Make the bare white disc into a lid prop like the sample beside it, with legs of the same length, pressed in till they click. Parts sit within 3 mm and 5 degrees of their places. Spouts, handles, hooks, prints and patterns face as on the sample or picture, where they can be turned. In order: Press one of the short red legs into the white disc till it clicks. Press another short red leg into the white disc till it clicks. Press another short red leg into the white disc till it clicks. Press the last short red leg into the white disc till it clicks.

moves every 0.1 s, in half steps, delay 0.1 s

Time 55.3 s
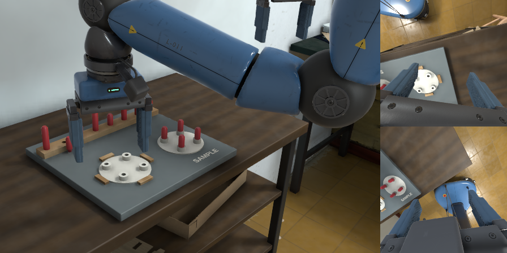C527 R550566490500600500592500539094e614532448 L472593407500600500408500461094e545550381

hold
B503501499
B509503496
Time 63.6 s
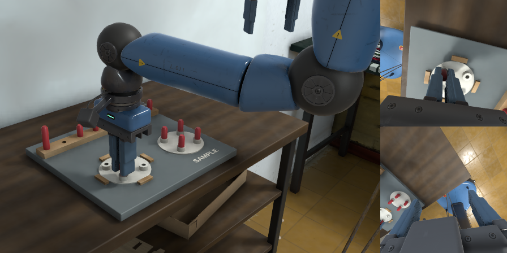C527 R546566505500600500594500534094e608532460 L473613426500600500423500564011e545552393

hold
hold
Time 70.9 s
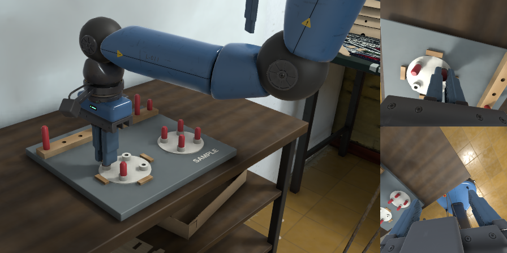C527 R547566505499600500594501534094e608531460 L464613435499600501423499564011e534550399

L502518499
L502510499
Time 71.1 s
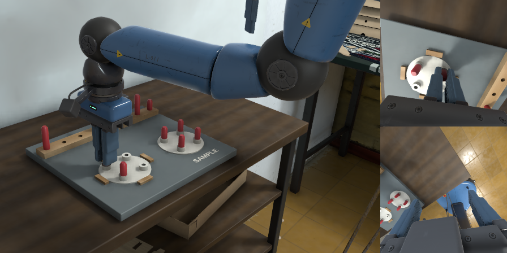C527 R547566505499600500594501534094e608532460 L464613435499600501423499564011e535550399

L502504499
hold
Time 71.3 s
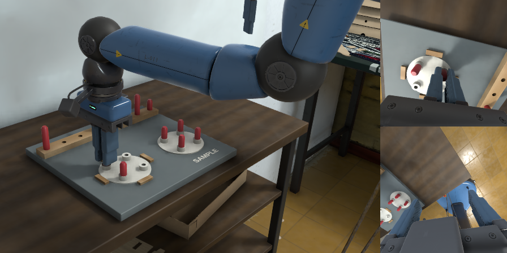C527 R546566505500600500594500534094e608532460 L464613435500600500423500564011e535550398

hold
L502504499500500500519
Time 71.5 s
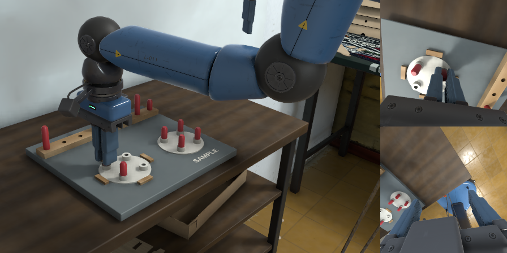C527 R546566505500600500594500534094e607532460 L464613435500600500423500564011e535550398

hold
hold
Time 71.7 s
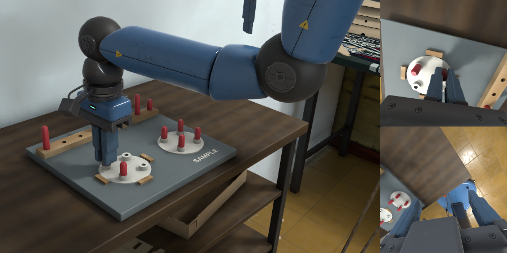C527 R546566505500600500594500534094e607532460 L464613435500600500423500564011e535550398

hold
hold
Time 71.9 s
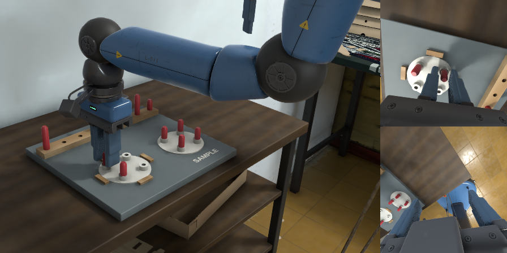C527 R546566505500600500594500534094e608532460 L464614435500600500423500564029e535550398

L500498500
L500496500
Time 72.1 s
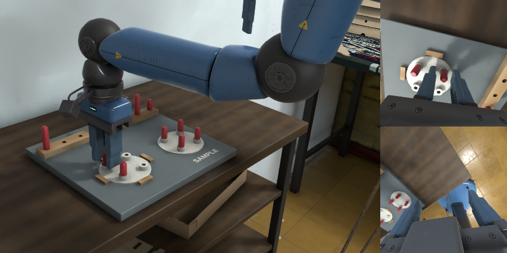C527 R546566505500600500594500534094e608532460 L464614435500600500423500564030e535550398

L500484500
L500468500
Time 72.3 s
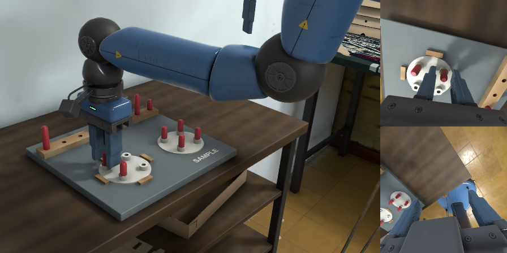C527 R546566505500600500594500534094e608532460 L464614435500600500423500564030e535550398

L500446500
L499430507
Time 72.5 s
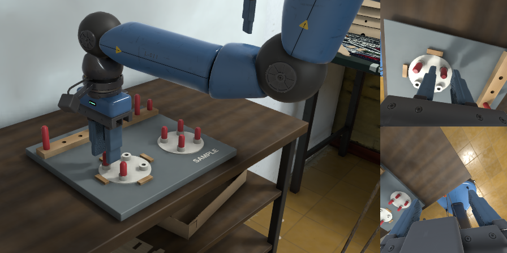C527 R546566505500600500594500534094e608532460 L464610435500600500423500564030e535550398

L497434533
L493448562
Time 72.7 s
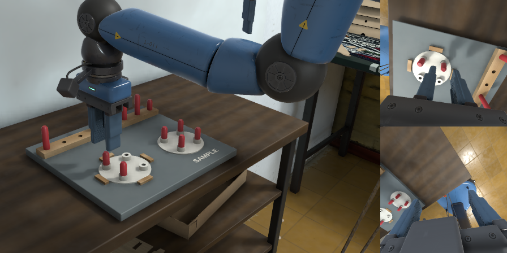C527 R546566505500600500594500534094e608532460 L464603435500600500423500564030e535550399

L491470585
L490490599
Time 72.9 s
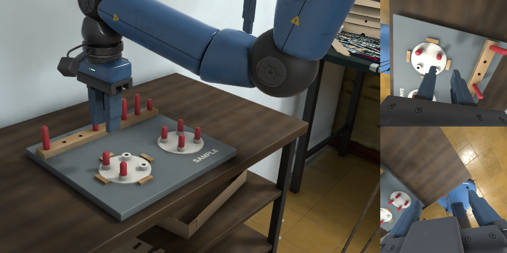C527 R546566505500600500594500534094e608532460 L464596442500600500423500564030e532549402

L488506605
L489518602
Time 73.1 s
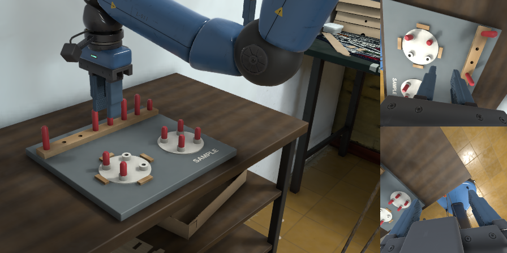C527 R546566505500600500594500534094e608532460 L462595453500600500423500564030e527547407

L490532592
L492542578
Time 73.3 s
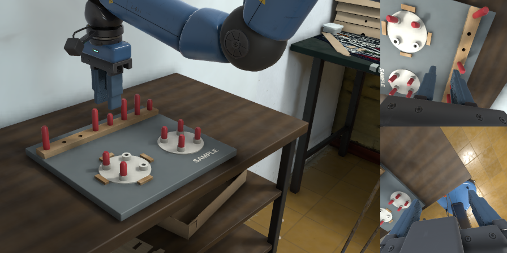C527 R546566505500600500594500534094e608532460 L461597462500600500423501564030e523543414

L495540547
L497532521
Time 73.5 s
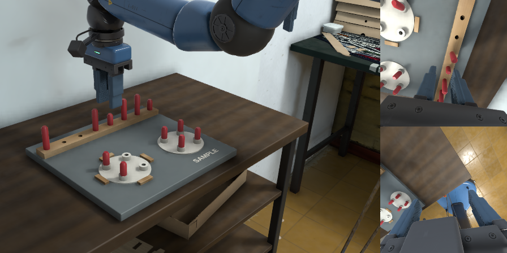C527 R546566505500600500594500534094e608532460 L460602473501600499423501564030e519540420

L500520504
L500506500
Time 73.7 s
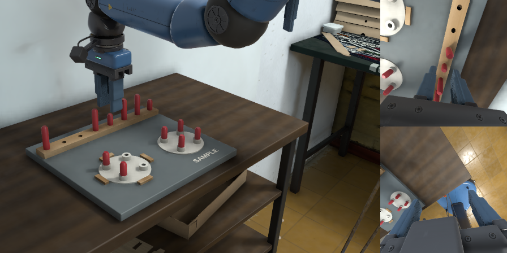C527 R546566505500600500594500534094e608532460 L460605476501600500423501564030e518539422

hold
hold
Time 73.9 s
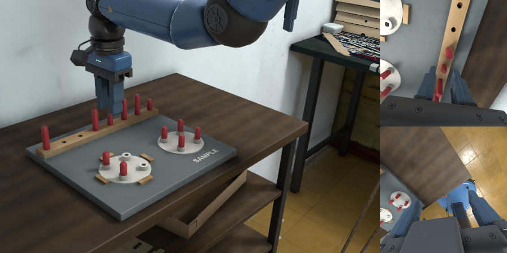C527 R546566505500600500594500534094e608532460 L460607476500600500423500564030e518539422

L500512500
L500526500
